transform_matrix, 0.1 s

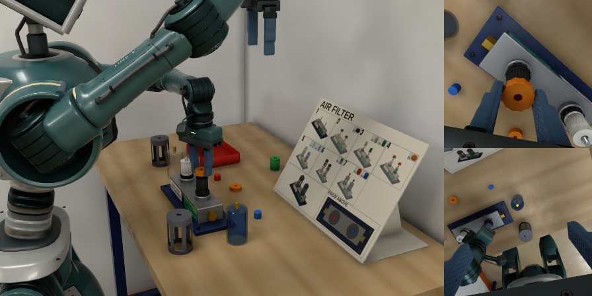R 479 -27 477, 0 0 -100, 0 -100 0, 110. L 372 126 137, 0 0 -100, -60 80 0, 35. Base. Camera 156 -1096 674, 20 91 -36, 98 -22 -1
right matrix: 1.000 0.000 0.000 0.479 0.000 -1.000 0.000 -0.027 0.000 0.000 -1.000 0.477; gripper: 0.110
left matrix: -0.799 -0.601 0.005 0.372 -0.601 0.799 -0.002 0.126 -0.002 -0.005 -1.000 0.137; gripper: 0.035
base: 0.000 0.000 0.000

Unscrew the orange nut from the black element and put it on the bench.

left matrix: -0.430 -0.903 -0.004 0.371 -0.903 0.430 0.001 0.126 0.000 0.004 -1.000 0.137; gripper: 0.000
